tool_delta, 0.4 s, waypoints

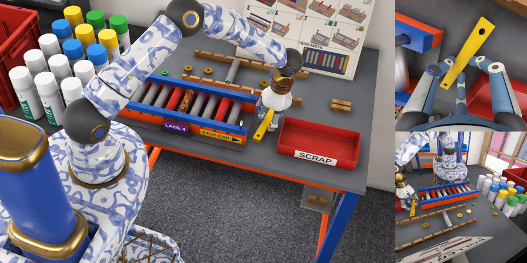R 215 1054 974, -10 99 7, 88 12 -46, 31, tips 0 -21 153, 21 13 148, -21 12 148. Base. Camera 1077, -1 75 66, 100 1 0

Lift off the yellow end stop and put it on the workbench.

R500500503500500500486t500527488i497497495m505499497 B500500500
